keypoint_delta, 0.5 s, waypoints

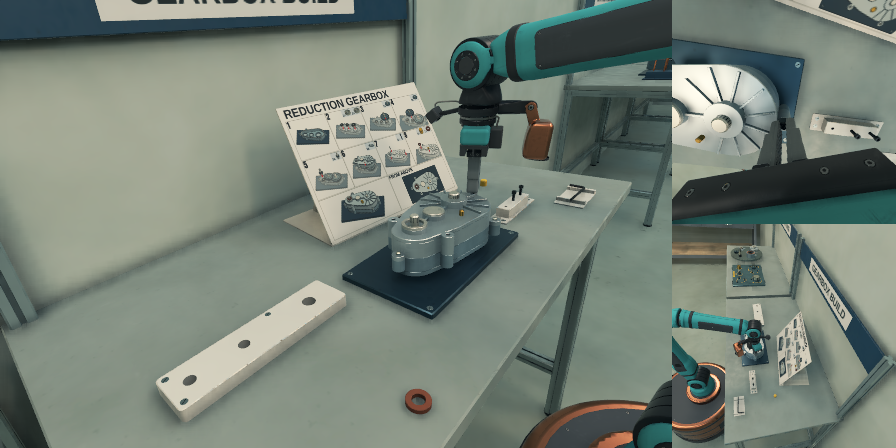R 248 280 732, 0 100 1, 38 -1 92, 8. Camera 382, -4 42 91, 100 8 0

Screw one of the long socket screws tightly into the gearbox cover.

R498500500510500483491500517
